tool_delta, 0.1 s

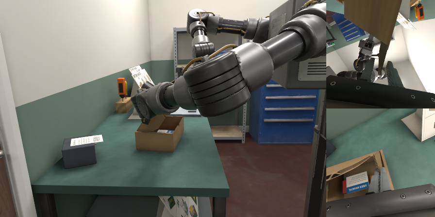R 35 246 1078, -65 74 18, 32 5 95, 2. L -8 155 891, 25 0 97, -80 -56 20, 30. Base. Camera 396, -1 24 97, 100 4 0

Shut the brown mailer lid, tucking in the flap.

R500500500500500500498 L500500499500500500482 B500500500
